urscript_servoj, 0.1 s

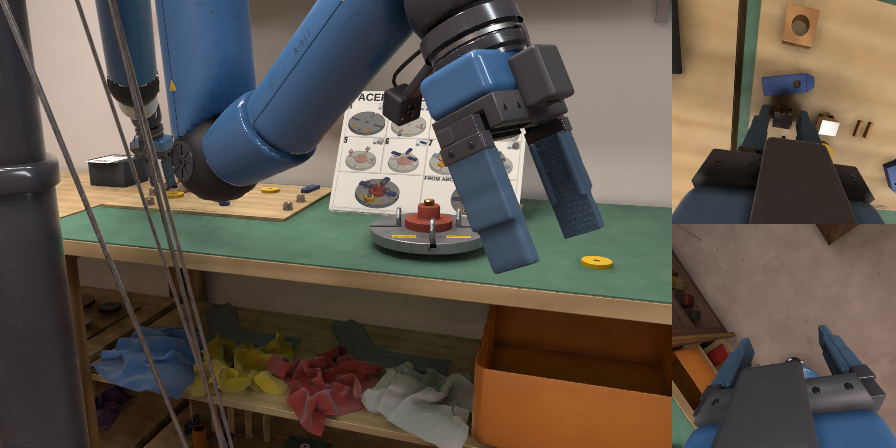R joints 72 -4 135 0 -104 0, 197 -576 224, 14 -43 -89, -95 -31 0, 94. L joints 76 28 60 9 -76 -36, 244 756 35, 19 17 -97, 66 -75 0, 40. Torso joints 801. Base. Camera -117 -852 337, 46 85 -26, 88 -48 -1
servoj([1.2597, -0.0622, 2.3564, 0.0027, -1.8220, -0.0043]) # right
rq_move(0) # right
servoj([1.3334, 0.4814, 1.0482, 0.1507, -1.3178, -0.6292]) # left
rq_move(147) # left
set_torso([0.801])
set_base([0.000, 0.000, 0.0000])

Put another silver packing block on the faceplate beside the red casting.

servoj([1.3347, 0.4846, 1.0408, 0.1509, -1.3149, -0.6310]) # left
rq_move(255) # left
set_base([0.000, 0.000, 0.0004])
